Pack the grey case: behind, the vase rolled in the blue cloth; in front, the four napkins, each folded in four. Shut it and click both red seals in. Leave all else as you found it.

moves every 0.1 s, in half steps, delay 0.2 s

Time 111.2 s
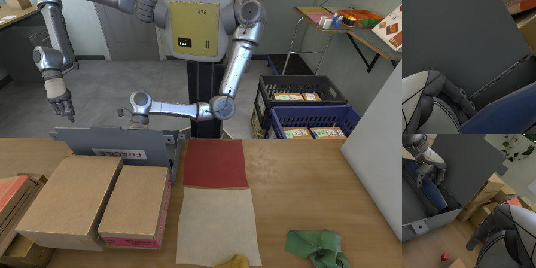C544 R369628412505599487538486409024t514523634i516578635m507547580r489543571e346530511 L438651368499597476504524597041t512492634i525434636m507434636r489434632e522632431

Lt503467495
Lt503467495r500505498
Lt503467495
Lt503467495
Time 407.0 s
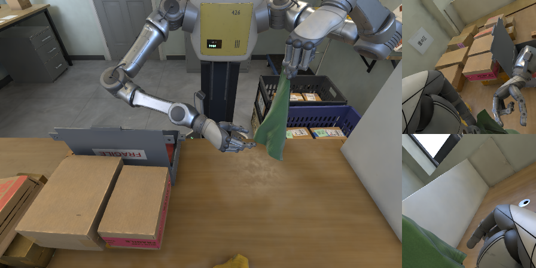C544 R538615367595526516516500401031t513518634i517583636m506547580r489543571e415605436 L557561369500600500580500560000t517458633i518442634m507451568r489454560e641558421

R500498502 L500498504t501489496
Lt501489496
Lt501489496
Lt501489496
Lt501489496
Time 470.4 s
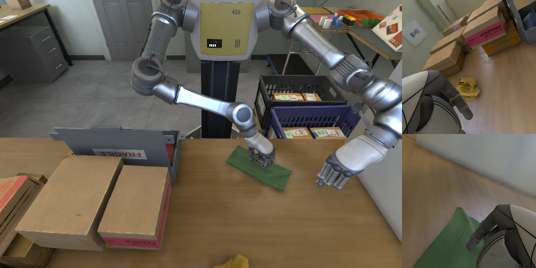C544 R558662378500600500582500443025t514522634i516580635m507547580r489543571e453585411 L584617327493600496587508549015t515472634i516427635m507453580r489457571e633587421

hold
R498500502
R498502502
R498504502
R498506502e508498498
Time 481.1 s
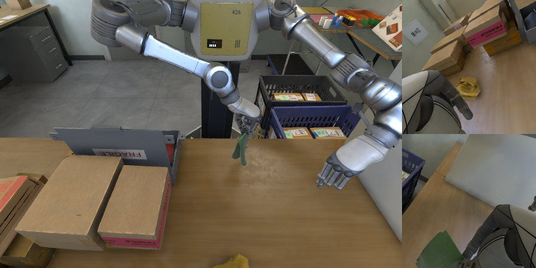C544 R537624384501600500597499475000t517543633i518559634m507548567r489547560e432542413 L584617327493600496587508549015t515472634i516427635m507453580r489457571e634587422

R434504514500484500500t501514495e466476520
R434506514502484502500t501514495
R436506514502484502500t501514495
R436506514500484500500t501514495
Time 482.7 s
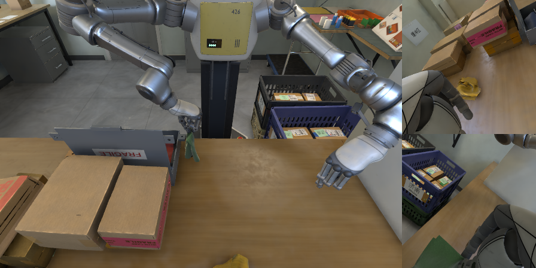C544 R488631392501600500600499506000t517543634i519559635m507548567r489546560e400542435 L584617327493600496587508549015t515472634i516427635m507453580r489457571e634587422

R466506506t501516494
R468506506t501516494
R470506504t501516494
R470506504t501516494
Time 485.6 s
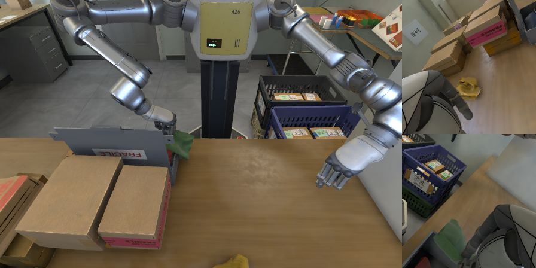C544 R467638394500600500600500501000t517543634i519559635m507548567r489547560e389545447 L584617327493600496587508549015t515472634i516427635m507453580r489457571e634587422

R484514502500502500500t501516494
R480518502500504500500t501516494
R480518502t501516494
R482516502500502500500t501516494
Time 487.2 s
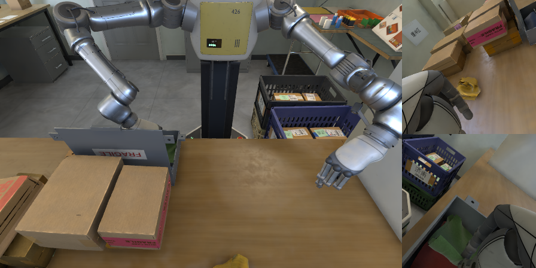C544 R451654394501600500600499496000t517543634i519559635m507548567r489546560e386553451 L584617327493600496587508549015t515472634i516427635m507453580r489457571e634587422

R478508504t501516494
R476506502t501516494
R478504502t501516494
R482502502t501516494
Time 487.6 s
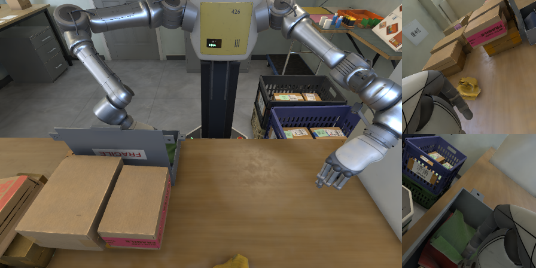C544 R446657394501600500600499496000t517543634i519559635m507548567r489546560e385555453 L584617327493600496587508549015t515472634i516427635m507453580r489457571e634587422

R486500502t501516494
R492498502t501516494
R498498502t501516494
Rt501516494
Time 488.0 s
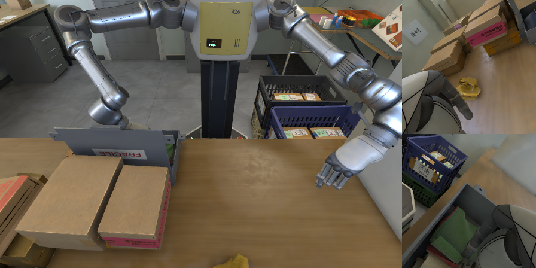C544 R442658394501600500600499496000t517543634i519559635m507548567r489547560e384555454 L584617327493600496587508549015t515472634i516427635m507453580r489457571e634587422

Rt501516494
Rt501516494
R500498502t501514495i501487495m500500501
R496498502t500507497i500494497m500498503r500498504
R494498502t500498500i499502500m500500506r500499507
R494498502t498491501i498509501m500499507r500498509
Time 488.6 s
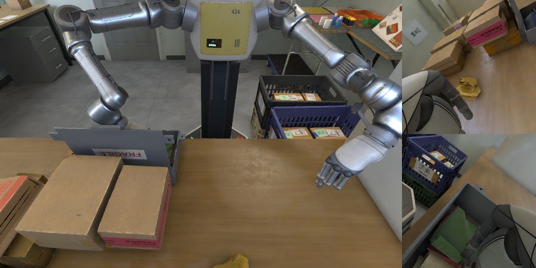C544 R442658394501600500600499496000t517543634i518559635m507548568r489546561e384556454 L584617327493600496587508549015t515472634i516427635m507453580r489457571e634587422

R492498502t499494501i499506501r500499507
R492498502t499493501i499507501m500500502r500499504
R492498502t500498500i500502500m500500502
R490496502t499495500i499504500m500500502
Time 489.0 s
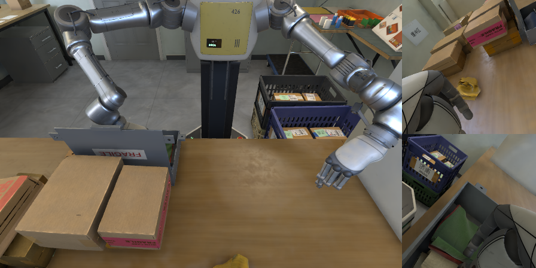C544 R440658394501600500600499496004t516536635i517565635m507547576r489544571e383556455 L584617327493600496587508549015t515472634i516427635m507453580r489457571e634587422

R488496502t500499500i500501500m499500502e502498496
R488498502t499496500i499504500m499500502
R488498502t500498500i500502500m500500502
R488498502t499495500i499505500m500500502
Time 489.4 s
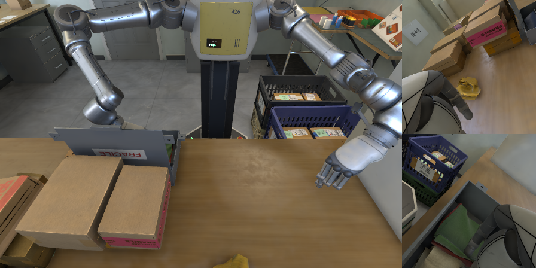C544 R437658394501600500600499496010t516532635i517569636m507547578r489544571e383555456 L584617327493600496587508549015t515472634i516427635m507453580r489457571e634586422

R490496502t499495500i499505500
R494496502i500504500
hold
Ri500501500
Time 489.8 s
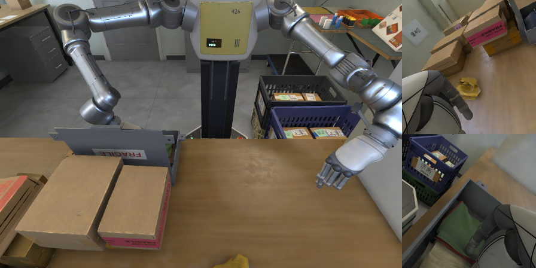C544 R435657395501600500600499496018t515526635i516574636m507547580r489544571e382555457 L584617327493600496587508549015t515472634i516427635m507453580r489457571e634587422

hold
R502496502
R500488502
R500480502
R500470502
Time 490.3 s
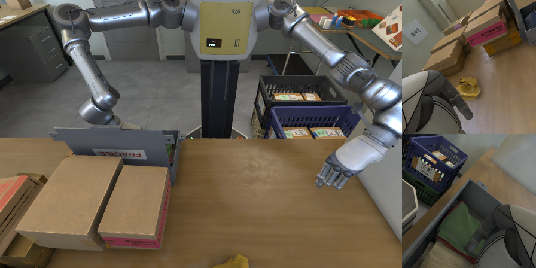C544 R435657395501600500600499496020t514526635i516575636m507547580r489544571e382554457 L584617327493600496587508549015t515472634i516427635m507453580r489457571e634587422

R502462502
R502456502
R502452502
R504450504e500476504
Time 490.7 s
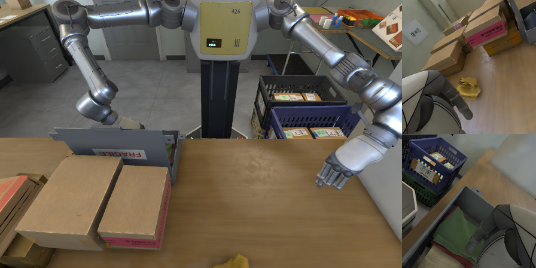C544 R435649395501600500600499496020t514526635i516575636m507547580r489544571e381551459 L584617327493600496587508549015t515472634i516427635m507453580r489457571e634587422

R504452504500502500500e500474506
R508452504e500478506
R510452504502502500500e500480506
R514452506e500482506
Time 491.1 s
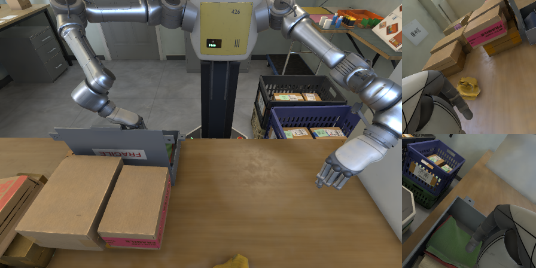C544 R435639395501600500600499496020t514526635i516575636m507547580r489544571e380545462 L584617327493600496587508549015t515472634i516427635m507453580r489457571e634587422

R514454506500502500500e500482506
R514460506
R512468506
R510476504
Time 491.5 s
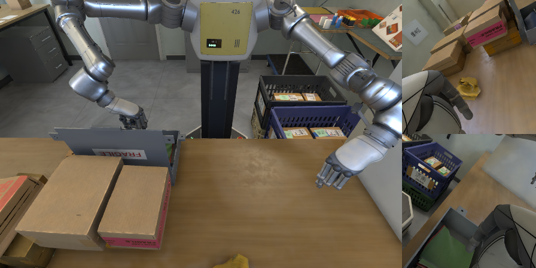C544 R438630396500600500600500494020t514526635i516575636m507547580r489544571e380540465 L584617327493600496587508549015t515472634i516427635m507453580r489457571e634587422

R506484502
R504492502
hold
hold
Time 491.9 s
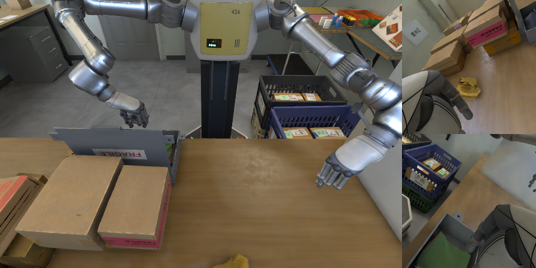C544 R440626396500600500600500494020t514526635i516575636m507547580r489544571e380539466 L584617327493600496587508549015t515472634i516427635m507453580r489457571e634587422

R512490502500504500500 L496498502498496502500
R524480502500510500500i500501500 L488496500496492504500
R536470500500516500500t500499500 L480496496494488506500
R548462498500520500500 L474494494492486510500t500499500i500501500
R558454496500524500500t500498500i500501500 L468496494492482512500t500496499i500504499m500500499
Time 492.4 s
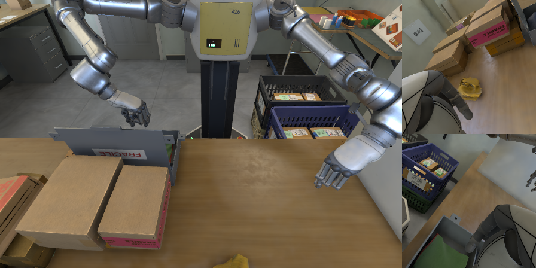C544 R443624396500600500599500489020t514526635i517576636m507547580r489544571e380537466 L582617327491599494584511553015t515472634i516427635m507453580r489457571e634589422

R564450496498526500500t500499500e512474488 L464498492492478512500t500499500i500501500m499500500
R566454496498528500500t500498500i500502500 L462496492490478512500t500498500i500502500
R564458496500528500500t500500499i500501500 L464496492488478512500t500494499i501505499m500500498r500500498
R560464496500530498500t500499500i500502500 L464498492488480510500t500499500i500501500m500499500r500500501
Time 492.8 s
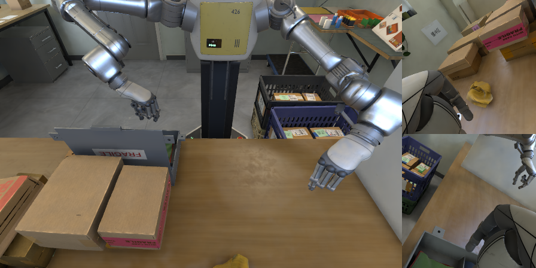C544 R455614394500600500596500471022t514524635i517577636m507547580r489544571e382532465 L574616324484598487575521563012t515470634i516429635m507453580r489457571e633595425

R556470494500532498500t500499500 L464500492490484508500t499502501i499498501r500500501
R556472494502532496500 L464498492492486508500t499504501i499497501r500500501
R556472494502534496500 L464500494492486506500
R554474494502534496500 L466502494492486506500
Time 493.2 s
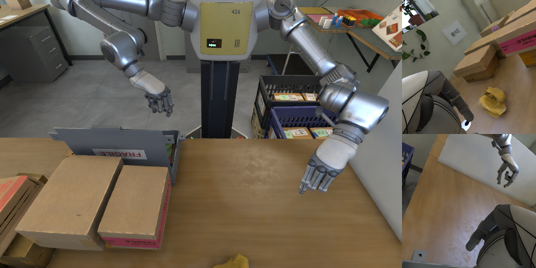C544 R468607393500600501587500451024t514523634i517579636m507547580r489544571e385530461 L566615322480595477564530571012t515469634i516429636m507453580r489457572e629601426

R552476494500534496500 L466500492490488506500
R550478492502534496500 L466500492490488504500
R550478492502534496500 L466502492492488504500
R548480490502534498500e530502454 L466504494492488506500
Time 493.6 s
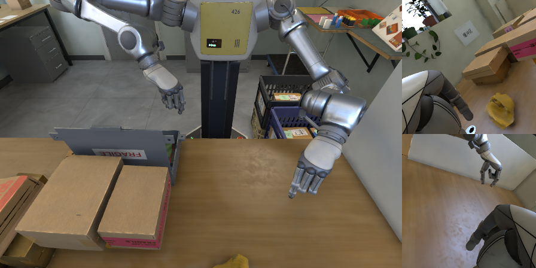C544 R479602391503600502572499430024t514523634i517579636m507547580r489544571e388531454 L558616319478593470555537575014t515470634i516428636m507453580r489457572e623607426

R548482490502534498500 L466504494492488506500t500499500i500501500
R546482490500534496500 L468504494492486504500
R544486490500534496500 L470504494492486504500
R538492492502530498500 L472504494492488504500
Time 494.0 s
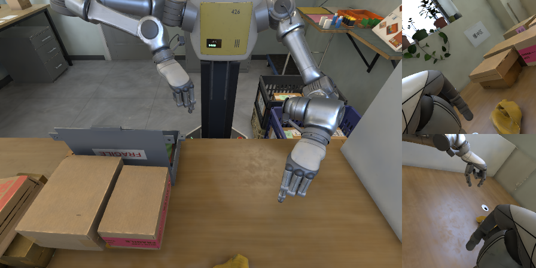C544 R490598388506600503552499415024t514523634i517579636m507547580r489544571e394532444 L551617317478590463546543577013t515470634i516429636m507453580r489457572e615613426

R532494492502526498500 L476504494492490504500
R524494494500520498500 L482502498494494504500
R516496498500514498500 L488502500496496502500
R510498500
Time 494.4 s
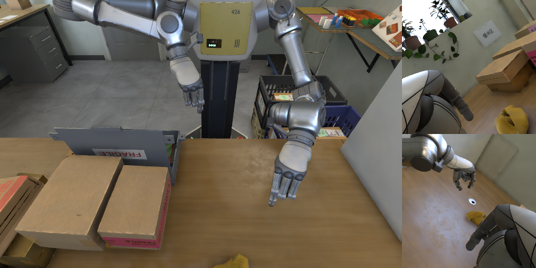C544 R498596385508600502531500405024t514523634i517579636m507547580r489544571e401533436 L544618315478587456538549578012t515469634i516429636m507453580r489457572e607618428

hold
L500498502
hold
hold
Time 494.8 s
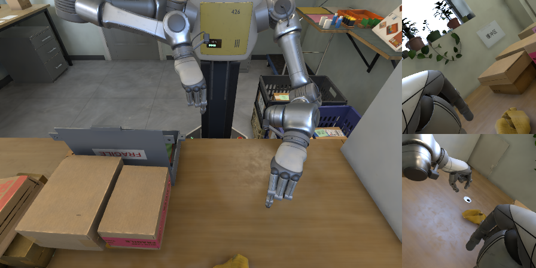C544 R499596385509600502528500404024t514523634i517579636m507547580r489544571e402533435 L544618315478587455537550578012t515469634i516429636m507453580r489457572e606619428

R500506502e502504498 L500506502e498506498
R500522502e502520498 L500520502e498520498
R500538502e502538498 L502536502e498536498
R500548502e502550496 L502548502e496544500
R502550502e502552494 L500550502e496544502
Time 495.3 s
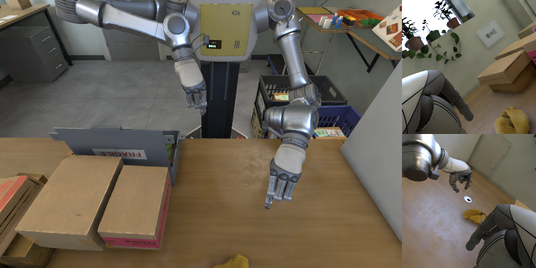C544 R499600385509600502529499404024t514523634i517579636m507547580r489544571e402537435 L544622315478587455537550578012t515469634i516429636m507453580r489457572e606623428

R502542504e502546496 L500542502e496540500
R500536504e502540498 L502536504e498538498
R500536502e502540498 L502536504e498538498
R502538502e502542496 L500538502e498538496
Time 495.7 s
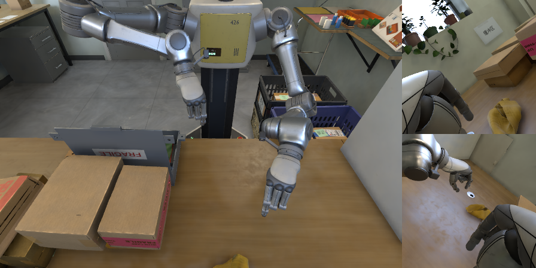C544 R499610385509600502529500404024t514523634i517579636m507547580r489544571e402547435 L544632315478587455537550578012t515469634i516429636m507453580r489457572e606632428

R502538502e504542496 L500538502e498538496
R500534502e502540498 L502534502e498536496
R500524502e502532500 L502524502e500532494
L500510502e500518494
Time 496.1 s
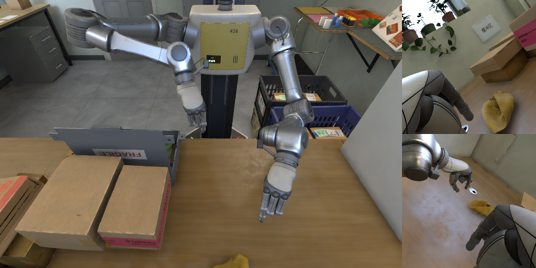C544 R499619385509600502529500404024t514523634i517579636m507547580r489544571e402555435 L544641315478587455537550578012t515469634i516429636m507453580r489457572e606641428

R502500502
hold
hold
hold
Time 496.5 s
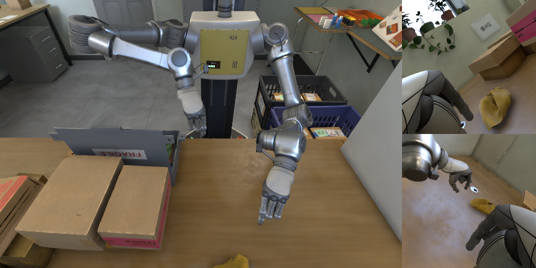C544 R499621385509600502529499404024t514523634i517579636m507547580r489544571e402557435 L544643315478587455537550578012t515469634i516429636m507453580r489457572e606643428

L494504496
L488510490
L480516484
L476522480
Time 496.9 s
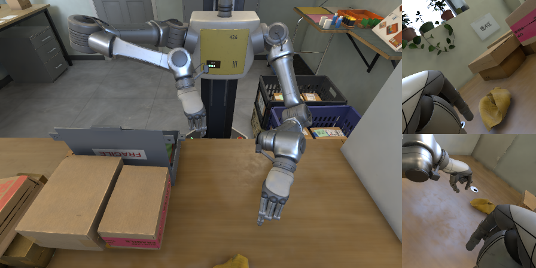C544 R499621385509600502529500404024t514523634i517579636m507547580r489544571e402557435 L542644314478587455537550578012t515469634i516429636m507453580r489457572e605643427

L472528476
L472532472
L474530472
L478526474
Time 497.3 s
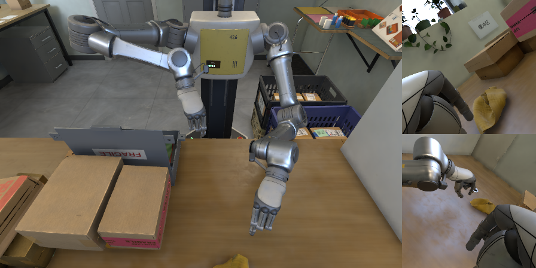C544 R499621385509600502529500404024t514523634i517579636m507547580r489544571e402557435 L536651308478587456537549578012t515469634i516429636m507453580r489457571e597642425

L482526478
L486524480
L488526482
L492524482
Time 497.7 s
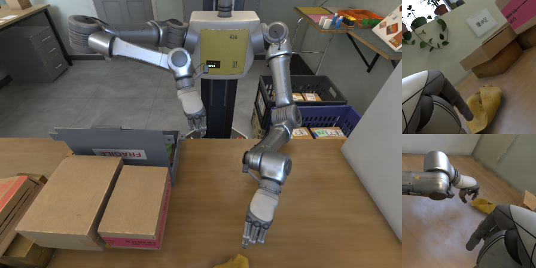C544 R499621385509600502529500404024t514523634i517579636m507547580r489544571e402557435 L532657303478587455537549578012t515469634i516429636m507453580r489457571e590640422

L492520484
L494514484
L494506484
L492500484
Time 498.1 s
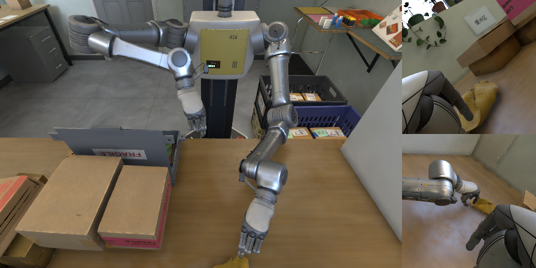C544 R499621385509600502529500404024t514523634i517579636m507547580r489544571e402557435 L530662298478587455537550578012t515469634i516429636m507453580r489457571e586638421

L492500484
L492498484
L496498486
L496498488
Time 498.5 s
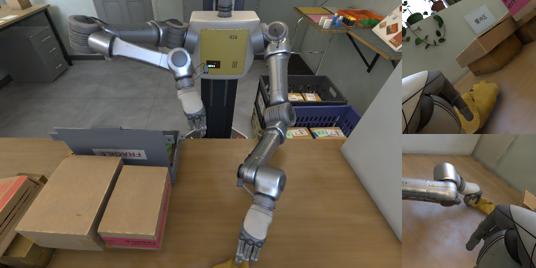C544 R499621385509600502529500404024t514523634i517579636m507547580r489544571e402557435 L528662294478587455537550578012t515469634i516429636m507453580r489457571e581633418

L496498492
L496498496
hold
hold
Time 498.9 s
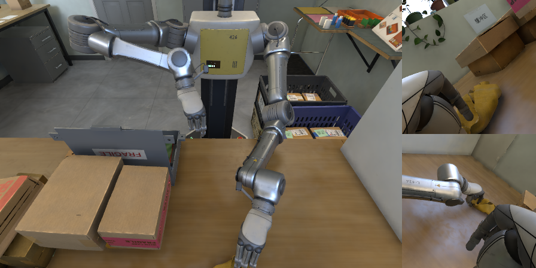C544 R499621385509600502529500404024t514523634i517579636m507547580r489544571e402557435 L526662292478587455537550578012t515469634i516429636m507453580r489457571e578630416

Lt500501500
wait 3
L504498504
hold
hold
Lt500502500
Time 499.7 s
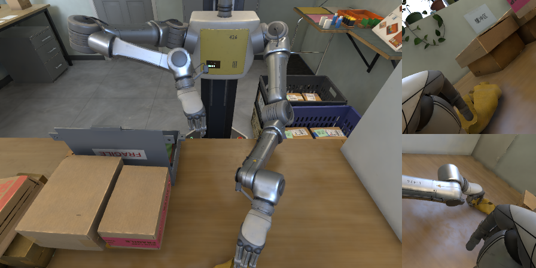C544 R499621385509600502529500404024t514523634i517579636m507547580r489544571e402557435 L527663292479587455537550578012t515469634i516429636m507453580r489457571e578630416

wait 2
L502498504t500498500i500503500
L504498506t500497500i500505499r500500499
Lt501492498i501509497m500500497r500500497
L504498506t500491498i501509497r500500497
L502498506t501489497i502510497m500500497r500500497
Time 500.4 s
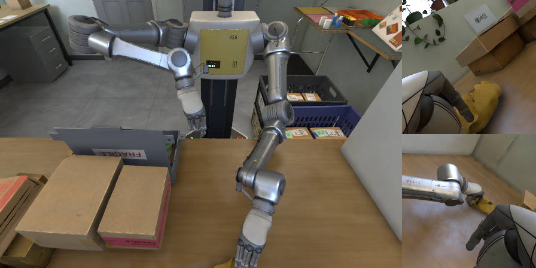C544 R499621385509600502529500404024t514523634i517579636m507547580r489544571e402557435 L527663292479587455537550578006t516466634i517435634m507453579r489457570e579631416

L502500506t499504502i499496503m500500503r500500502
L502498506t499503502i499495503r500500503
L504498506t499502502i499498502
Lt500497500i500504500
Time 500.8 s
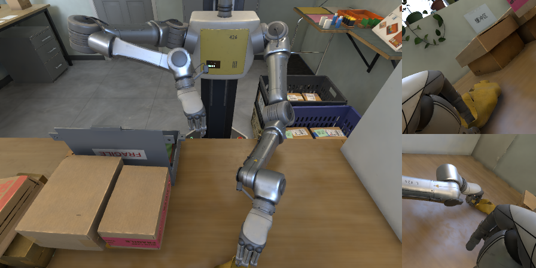C544 R499621385509600502529500404024t514523634i517579636m507547580r489544571e402557435 L527663293479587455537550578002t516463634i517436635m507453580r489457570e579631417

Lt501496500i501505500
Lt501496500i501505500
Lt501497500i501505500
Lt500497500i500505499
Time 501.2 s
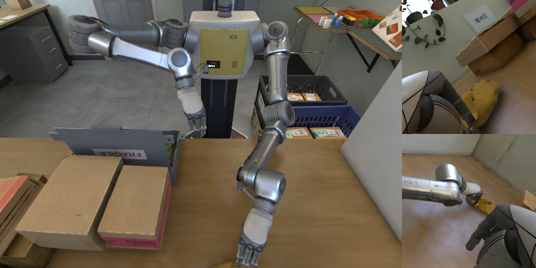C544 R499621385509600502529500404024t514523634i517579636m507547580r489544571e402557435 L528663293479587455537550578000t517459634i518441636m507453580r489457571e580632417

Lt501496500i501506499
Lt501495500
Lt501494500
Lt500496499i500504499
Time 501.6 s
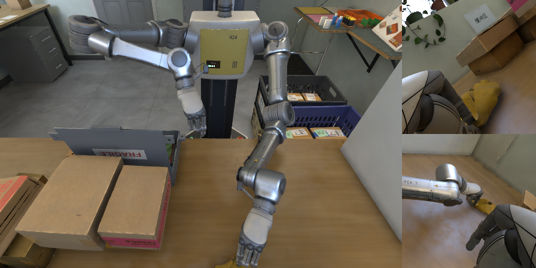C544 R499621385509600502529500404024t514523634i517579636m507547580r489544571e402557435 L528663293479587455537550578000t517458635i518442636m507453580r489457571e580632417

Lt501490497i501511497m500500498r500500499
Lt502485494i503517494m500500496r500500497
Lt502482493i503519493
Lt502482494m500500497r500500497
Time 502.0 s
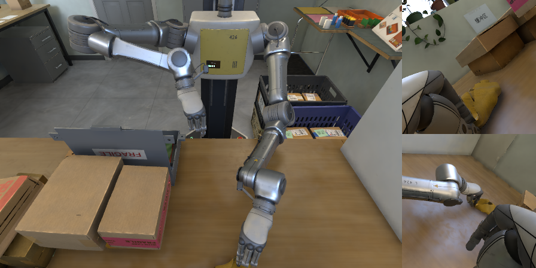C544 R499621385509600502529500404024t514523634i517579636m507547580r489544571e402557435 L528663293479587455537550578000t517457635i519443636m507453578r489457570e580632417

L502496504t502482494m500500497r500500497
L502492504t502482494m500500497r500500497
L504488506t502482493m500500497r500500497
L506482508t502482493m500500497r500499497
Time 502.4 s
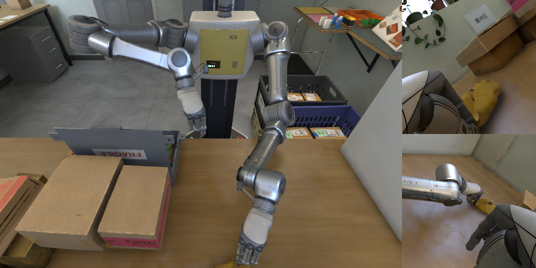C544 R499621385509600502529500404024t514523634i517579636m507547580r489544571e402557435 L528663293478587455537550578000t517458635i518444636m507452574r489456566e580632417

L508478510t502482493m500500497r500499497
L508470512t502482494m500500497
L508466514t502482494m500500497r500499498
L510462516502500500500t502482494m500499498
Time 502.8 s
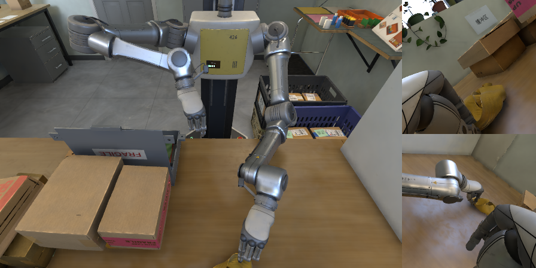C544 R499621385509600502529500404024t514523634i517579636m507547580r489544571e402557435 L529658294479587455537550578000t517458635i518444636m507452570r489455562e583633417

L510458518504500498500t502482494m500499498r500499499
L512454522504500498500t502482494r500499499
L512452526506500498500t502482494
L514450528506500498500t502482494
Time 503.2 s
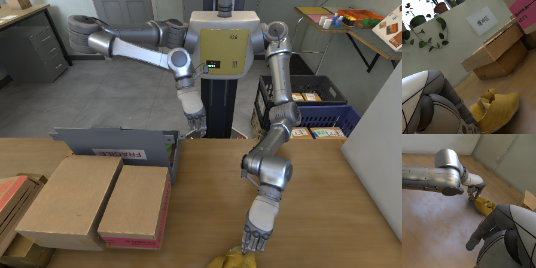C544 R499621385509600502529500404024t514523634i517579636m507547580r489544571e402557435 L531650298480588457538548579000t517458635i518444636m507451568r489454561e588633418

L514448530506500498500t502482494
L514450532t502482494
L514450534504500498500t502482494
L516448536506500498500t502482493
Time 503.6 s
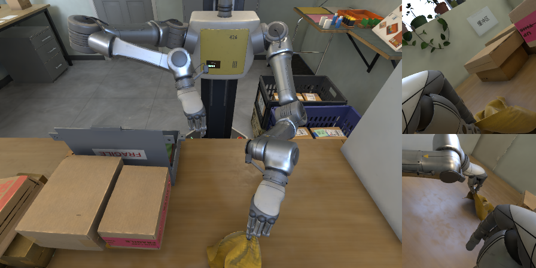C544 R499621385509600502529500404024t514523634i517579636m507547580r489544571e402557435 L534639304481590460538544581000t517458635i518444636m507451567r489454560e594633418

L516448536508500498500t502482493e528478492
L516448536508500496500t502482494
L516448538510498496500t502482494
L518448540510498496500t502482494
